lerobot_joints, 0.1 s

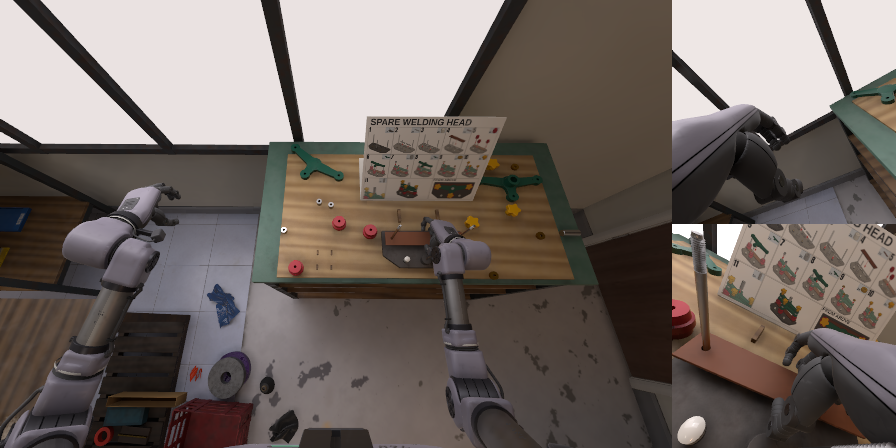R joints -1 10 95 16 -56 7, 480 -302 42, 1 18 -98, 100 -8 -1, 30, tips 15 16 108, 24 77 109, 5 45 62, -12 43 56, -28 40 51. L joints -8 46 118 24 -55 34, 496 436 247, 24 -3 -97, -96 -13 -24, 52, tips 15 -13 124, 24 -80 126, 5 -80 125, -11 -40 66, -27 -38 60. Torso joints 606. Base. Head 0 69. Camera 216 0 854, 36 0 -93, 0 -100 0
{"right_j1.pos": -1.4, "right_j2.pos": 9.8, "right_j3.pos": 95.1, "right_j4.pos": 16.0, "right_j5.pos": -56.2, "right_j6.pos": 7.0, "right_grip.pos": 31, "right_thumb_x.pos": 15.3, "right_thumb_y.pos": 16.0, "right_thumb_z.pos": 108.3, "right_index_x.pos": 23.6, "right_index_y.pos": 76.5, "right_index_z.pos": 109.2, "right_middle_x.pos": 5.0, "right_middle_y.pos": 45.3, "right_middle_z.pos": 62.4, "right_ring_x.pos": -11.8, "right_ring_y.pos": 43.0, "right_ring_z.pos": 55.6, "right_little_x.pos": -27.8, "right_little_y.pos": 40.2, "right_little_z.pos": 51.1, "left_j1.pos": -8.4, "left_j2.pos": 46.0, "left_j3.pos": 117.8, "left_j4.pos": 23.7, "left_j5.pos": -54.9, "left_j6.pos": 33.7, "left_grip.pos": 54, "left_thumb_x.pos": 15.0, "left_thumb_y.pos": -13.3, "left_thumb_z.pos": 124.3, "left_index_x.pos": 23.5, "left_index_y.pos": -80.4, "left_index_z.pos": 125.6, "left_middle_x.pos": 5.0, "left_middle_y.pos": -80.1, "left_middle_z.pos": 125.1, "left_ring_x.pos": -11.3, "left_ring_y.pos": -40.1, "left_ring_z.pos": 66.3, "left_little_x.pos": -27.0, "left_little_y.pos": -37.6, "left_little_z.pos": 59.9, "t1.pos": 606.3, "forward.pos": 0.0, "left.pos": 0.0, "turn_left.pos": 0.0, "pan.pos": 0.1, "tilt.pos": 68.6}

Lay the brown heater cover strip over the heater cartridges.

{"right_j1.pos": -2.1, "right_j2.pos": 11.1, "right_j3.pos": 101.1, "right_j4.pos": 15.5, "right_j5.pos": -60.4, "right_j6.pos": 8.9, "right_grip.pos": 33, "right_thumb_x.pos": 15.3, "right_thumb_y.pos": 14.5, "right_thumb_z.pos": 108.4, "right_index_x.pos": 23.6, "right_index_y.pos": 78.2, "right_index_z.pos": 110.6, "right_middle_x.pos": 5.0, "right_middle_y.pos": 44.8, "right_middle_z.pos": 64.9, "right_ring_x.pos": -11.7, "right_ring_y.pos": 42.1, "right_ring_z.pos": 57.6, "right_little_x.pos": -27.7, "right_little_y.pos": 39.3, "right_little_z.pos": 53.1, "left_j1.pos": -2.4, "left_j2.pos": 46.9, "left_j3.pos": 103.8, "left_j4.pos": 42.1, "left_j5.pos": -51.0, "left_j6.pos": 17.6, "left_grip.pos": 54, "left_thumb_x.pos": 15.0, "left_thumb_y.pos": -13.0, "left_thumb_z.pos": 124.3, "left_index_x.pos": 23.4, "left_index_y.pos": -80.6, "left_index_z.pos": 125.6, "left_middle_x.pos": 5.0, "left_middle_y.pos": -79.9, "left_middle_z.pos": 125.1, "left_ring_x.pos": -11.3, "left_ring_y.pos": -40.1, "left_ring_z.pos": 66.4, "left_little_x.pos": -27.1, "left_little_y.pos": -37.6, "left_little_z.pos": 60.0, "t1.pos": 606.3, "forward.pos": -0.1, "left.pos": 0.0, "turn_left.pos": 0.0, "pan.pos": 0.1, "tilt.pos": 68.6}
